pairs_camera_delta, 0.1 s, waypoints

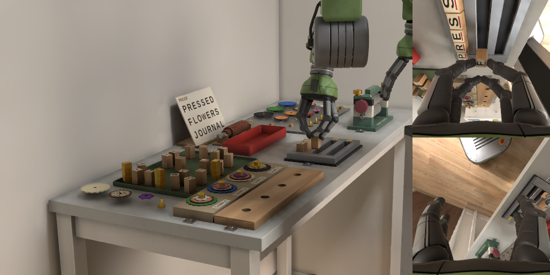R 525 -110 1734, 3 97 24, -100 2 6, 126, tips 18 -74 147, 18 74 147, -18 74 147, -18 -74 147. L 279 -11 1785, -14 99 -6, 87 9 -49, 15, tips 18 15 146, 18 -16 146, -18 -5 146, -18 6 146. Base. Camera 497, -3 -97 -24

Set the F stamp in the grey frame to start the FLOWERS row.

R: position x=+0 y=+0 z=+0 rotation rx=-0.4 ry=-0.5 rz=-0.4 | L: position x=+1 y=+17 z=+5 rotation rx=-0.3 ry=+0.7 rz=+0.2 grip=-14 thumb thumb_x=+0 thumb_y=-9 thumb_z=-3 index index_x=+0 index_y=+13 index_z=-5 middle middle_x=+0 middle_y=+12 middle_z=-6 ring ring_x=+0 ring_y=-12 ring_z=-6 | base forward=+0 left=+0 turn_left=-0.1
